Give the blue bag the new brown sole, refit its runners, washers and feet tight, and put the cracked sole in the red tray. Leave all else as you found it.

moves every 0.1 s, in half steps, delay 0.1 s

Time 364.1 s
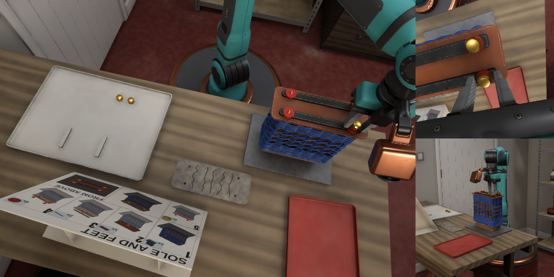C566 R596642322499600500599501484031

R500498502498360500500
R499496504500360500500
R499496504500362500500
R498498501500362498500
R498498501500360498500
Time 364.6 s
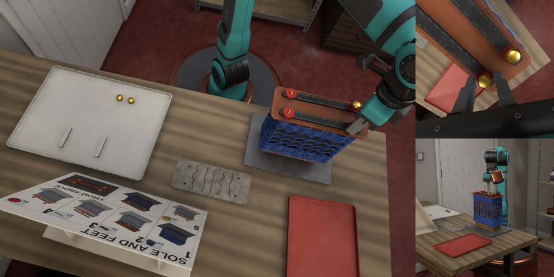C566 R596642322499600500564501577031

R498498501500360500500
R500498502500360500500
R500498502500360500500
R500498502502360500500
R498496501502360500500
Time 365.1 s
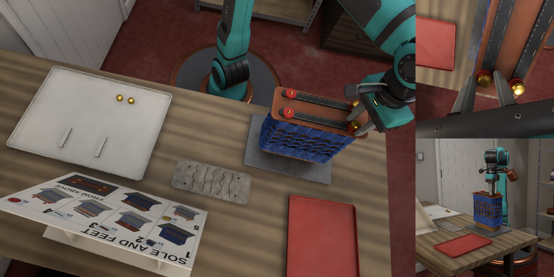C566 R596642322500600499465501594031

R498496501502360500500
R500498502500360500500
R500498502500360500500
R500498502500368500500
R498498501500408502500
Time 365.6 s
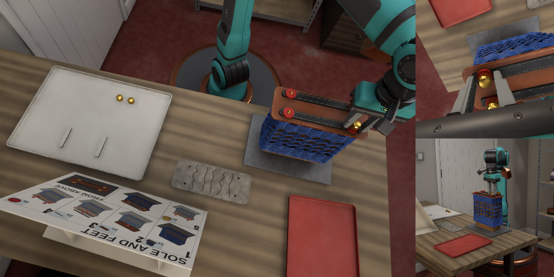C566 R596642322501600500401501517031

R498498501500452502500
hold
hold
hold
hold
hold
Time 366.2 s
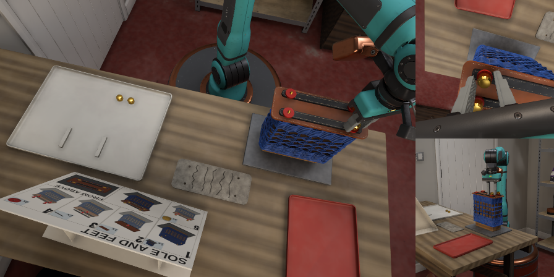C566 R596642322500600500403500475031

hold
R499496504
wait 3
R498498501500546500469
R498498501500592500500
R498498501500628500500
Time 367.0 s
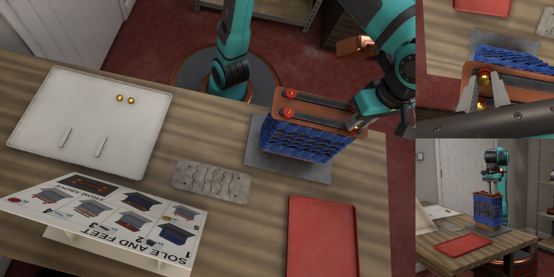C566 R596642322500600500401500489021

R498498501500638500500
R498498501500642500500
R498498501500642500500
R498498501500640500500
R498498501500640500500
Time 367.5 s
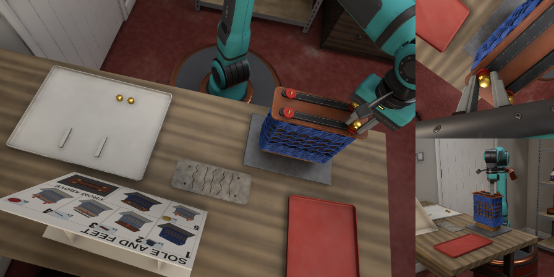C566 R596642322500600500439500579021

R498498501498640500500
R498498501498640500500
R498498501498640500500
R498498501500640500500
R498498501500640500500
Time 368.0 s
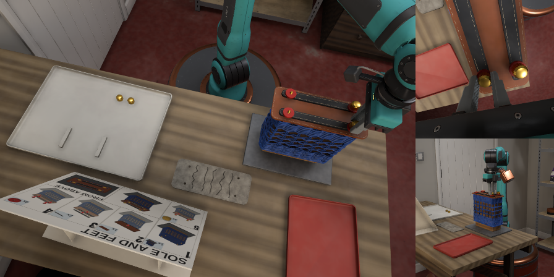C566 R596642322500600500537500593021

R498498501500640500500
R498498501500640502500
R498498501500640502500
R498498501500640502500
R498498501498640501500
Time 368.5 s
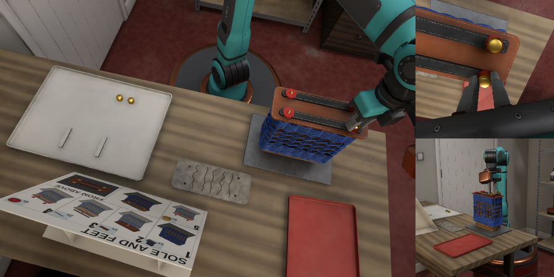C566 R596642322501600501599499514021

R498498501500640502500
R498498501500640502500
R498498501500640502500
R498498501500640502500
R498498501500640502500
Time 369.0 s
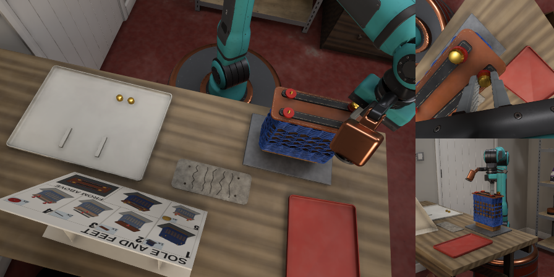C566 R596642322501600500562499421021

R498498501502640500500
R498498501502640500500
R498498501502640500500
R498498501502640500500
R498498501502632500500
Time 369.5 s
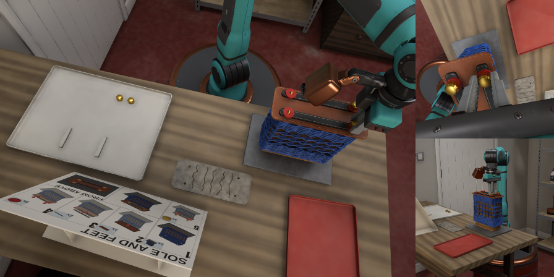C566 R596642322500600499462500407021

R498498501500594500500
hold
hold
hold
hold
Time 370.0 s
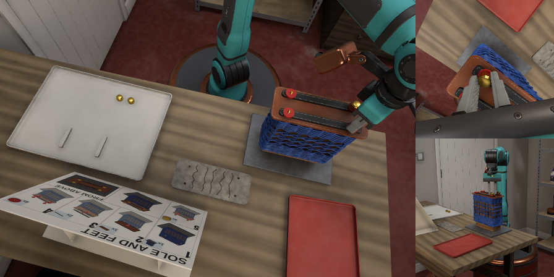C566 R596642322500600500421500438021

hold
R498498501500454500510
R498498501500406500500
R498498501500372500500
R499498504500362500500
R499498504500360500500
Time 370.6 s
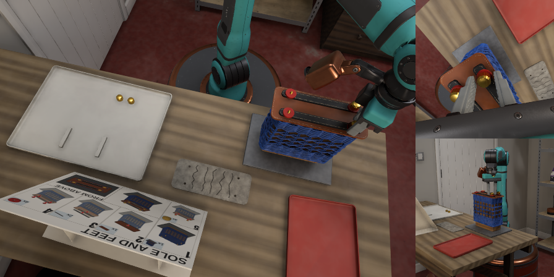C566 R595643322500600500445500417031

R499498504500360500500
R500498502500360500500
R500498502498360500500
R500496502498360500500
R497496503498360500500
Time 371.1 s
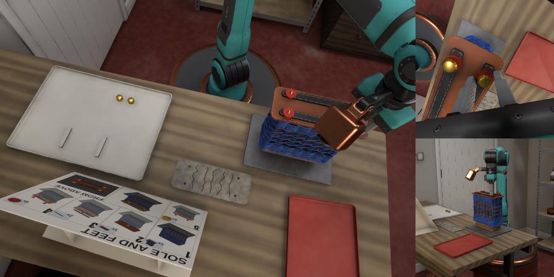C566 R596643322500600501553501415031

R497496503500360500500
R498498501500360500500
R500498502500360498500
R500498502500360498500
R499498504500360498500
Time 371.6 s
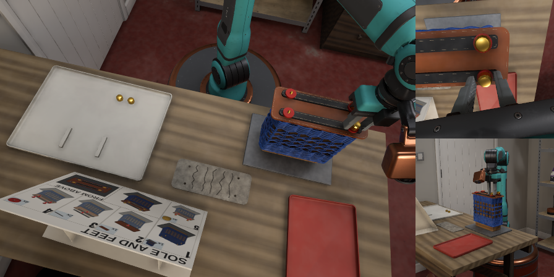C566 R596642322499600500600501494031

R498498501499360498500
R498498501499360498500
R498498501500360500500
R500498502500360500500
R500498502500360500500
